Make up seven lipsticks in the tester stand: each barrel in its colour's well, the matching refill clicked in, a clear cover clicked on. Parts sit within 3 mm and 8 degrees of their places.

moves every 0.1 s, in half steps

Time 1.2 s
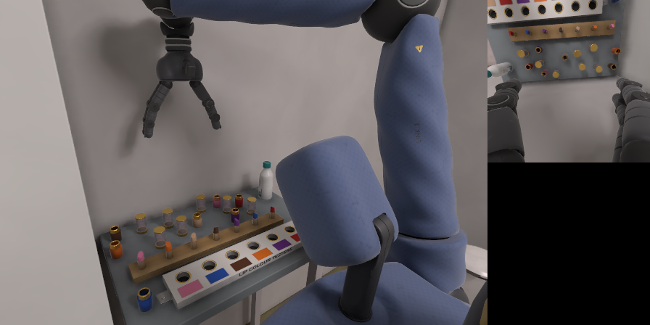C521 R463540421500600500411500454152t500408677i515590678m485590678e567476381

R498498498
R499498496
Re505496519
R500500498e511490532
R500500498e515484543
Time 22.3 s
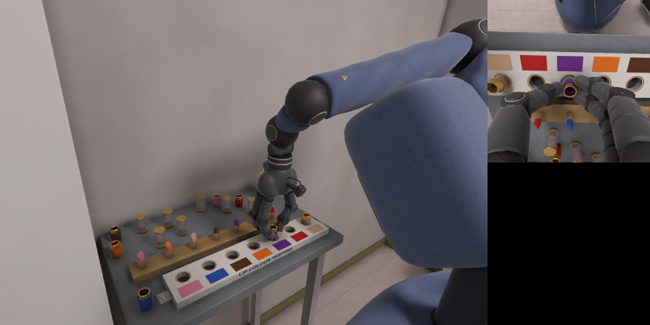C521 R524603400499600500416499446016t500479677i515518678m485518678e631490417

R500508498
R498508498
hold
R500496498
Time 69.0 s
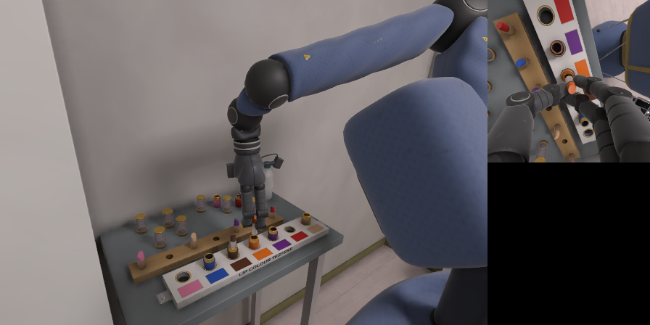C521 R508592391508600494521493402000t500488675i515516679m485499674e611478407

hold
R498500498499500504500
R500504498497500506500t500517492i500475489
R502506498497500504500
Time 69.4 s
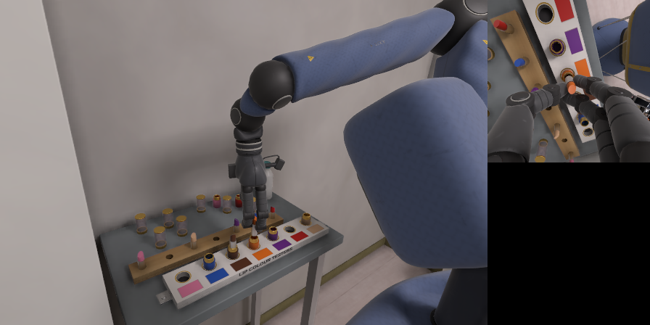C521 R508593391506600493521492403000t500488675i515516679m485499674e613480409

R498508498500500502500
R497508495
R498508498
R500510498
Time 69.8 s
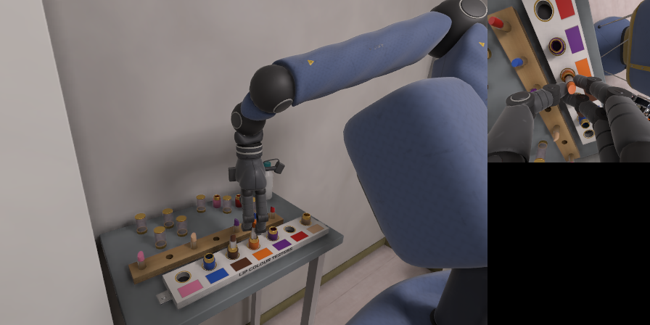C521 R508595391505600493521492403000t500488675i515516679m485499674e613481411

R500510498
R500508498
R500508498
R498510498
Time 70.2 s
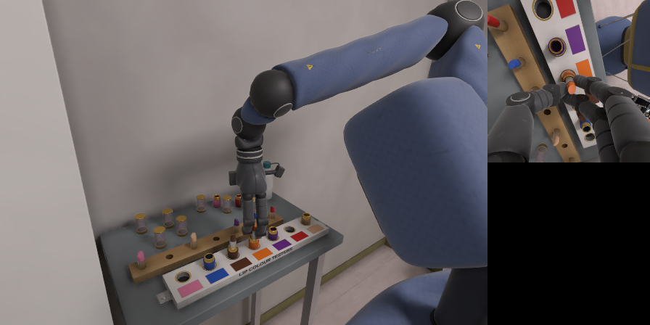C521 R508597391505600493521492403000t500488675i515516679m485499674e612482412

R498510498
R499508496
R499508496
R500510498
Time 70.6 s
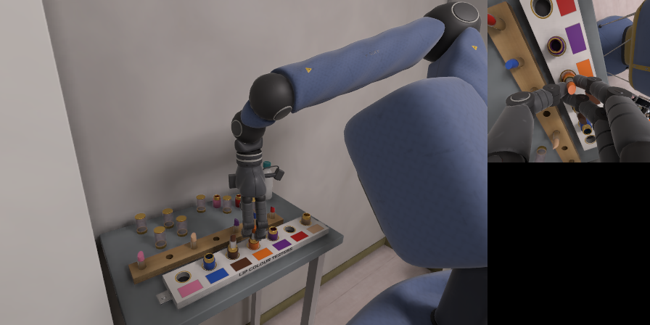C521 R508599391505600493521492403000t500488675i515516679m485499674e611483413

hold
Rt500516493i500475488
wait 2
R500504498
R500500498t500515493i500476489
R500498498t500507498i500488496m500497499
Rt500500499i500500501m500501500
Rt500499500i500501500m500502500
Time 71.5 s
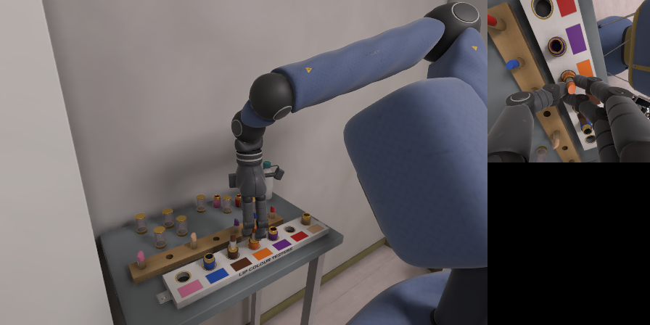C521 R508599391505600493521492403000t500487676i515517679m485500674e612483413

R499500496t500497500i500503500m500503500
Rt500497500i500503499m500504500
Rt500492500i500507499m500514502
Rt500490500i500505499m500516503
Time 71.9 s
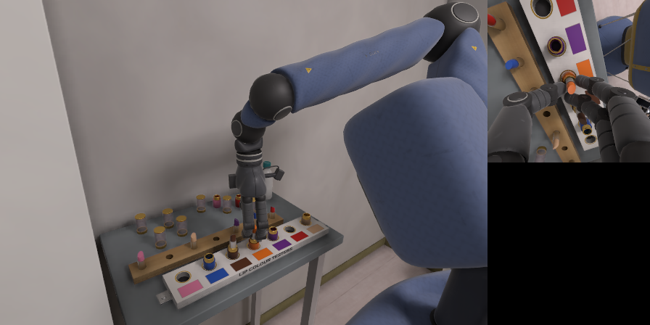C521 R508599391505600493521492403004t500484676i515520679m485503674e612483413

Rt500494501i500501500m500515504
Rt500498501
Ri500498500m500505502
hold
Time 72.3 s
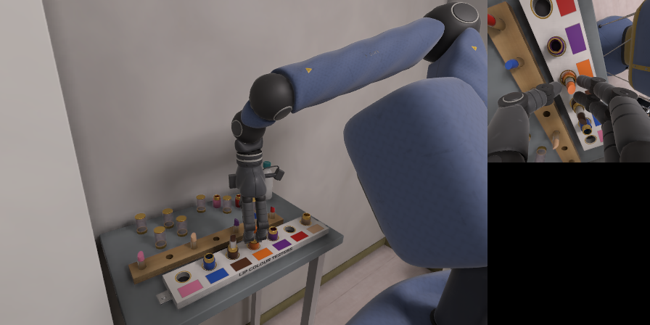C521 R508599391505600493521492403021t500477677i515522678m485520678e612483413

Rm500502500
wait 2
R498484498t500497500i500502500m500503500e508494491
R500470498e511488484
R500456498e516484478
